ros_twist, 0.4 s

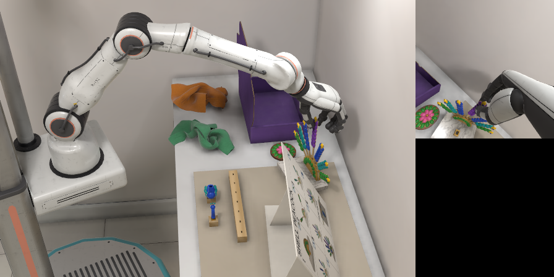R 756 -288 233, 4 7 -100, 99 -16 3, 15, tips 29 54 177, 30 79 176, 6 102 178, -17 103 172, -39 106 155. Base. Camera -169 -1510 1440, 32 70 -64, 90 -44 -3

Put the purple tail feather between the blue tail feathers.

twist: {linear: {x: 0.002, y: 0.001, z: -0.033}, angular: {x: 0.00, y: 0.00, z: 0.00}}
gripper: {position: 0.000}
thumb: {thumb_x: 0.000, thumb_y: 0.000, thumb_z: 0.000}
index: {index_x: 0.000, index_y: 0.000, index_z: 0.000}
middle: {middle_x: 0.000, middle_y: 0.000, middle_z: 0.000}
ring: {ring_x: 0.000, ring_y: 0.000, ring_z: 0.000}
little: {little_x: 0.000, little_y: 0.000, little_z: 0.000}
cmd_vel: {linear: {x: 0.000, y: 0.000}, angular: {z: 0.000}}
